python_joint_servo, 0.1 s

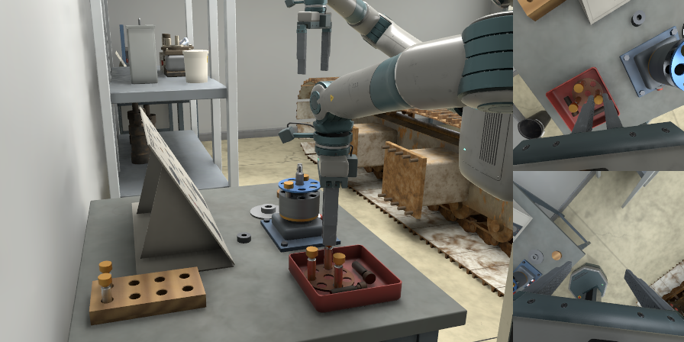R joints 145 69 -110 106 -62 114 -100, 442 -458 333, 0 0 -100, -64 -77 0, 128. L joints 115 42 -115 120 102 -74 64, 519 202 78, 0 0 -100, -14 -99 0, 21. Torso joints 641. Base. Camera 703 1032 470, -5 -95 -30, -100 6 -1
right.servo_j([2.523, 1.198, -1.921, 1.844, -1.089, 1.992, -1.752])
right.gripper.move(0.128)
left.servo_j([2.001, 0.729, -2.015, 2.089, 1.778, -1.292, 1.121])
left.gripper.move(0.021)
torso.move(0.641)
base.move(0.000, 0.000, 0.000)

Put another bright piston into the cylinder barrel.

right.servo_j([2.522, 1.200, -1.921, 1.847, -1.090, 1.991, -1.751])
left.servo_j([2.075, 0.723, -1.985, 2.066, 1.870, -1.346, 1.100])
left.gripper.move(0.012)
torso.move(0.642)
